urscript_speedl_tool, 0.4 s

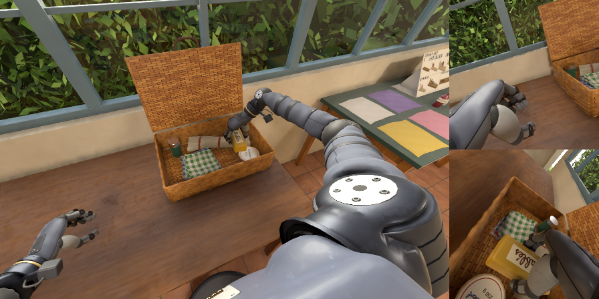R 55 553 559, 0 100 0, -97 0 -24, 49, tips 15 12 124, 23 76 125, 6 76 125, -10 43 56, -22 42 51. L -381 509 167, 21 85 48, 47 34 -81, 30, tips 15 -24 124, 21 -70 126, 4 -69 125, -13 -70 122, -27 -72 109. Base. Head -35 48. Camera 701, 0 74 67, 100 0 0

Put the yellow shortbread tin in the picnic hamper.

speedl(in_tool([-0.010, 0.059, 0.042, 0.00, -0.01, -0.26]), a=5) # right
rq_move(164) # right
set_thumb([0.000, 0.000, 0.000]) # right
set_index([0.000, 0.000, 0.000]) # right
set_middle([0.000, 0.000, 0.000]) # right
set_ring([0.000, 0.000, 0.000]) # right
set_little([0.000, 0.000, 0.000]) # right
speedl(in_tool([0.000, 0.000, 0.000, 0.00, 0.00, 0.00]), a=5) # left
rq_move(176) # left
set_thumb([0.000, 0.000, 0.000]) # left
set_index([0.000, 0.000, 0.000]) # left
set_middle([0.000, 0.000, 0.000]) # left
set_ring([0.000, 0.000, 0.000]) # left
set_little([0.000, 0.000, 0.000]) # left
set_base([0.000, 0.000, 0.000])
set_head([0.00, 0.00])
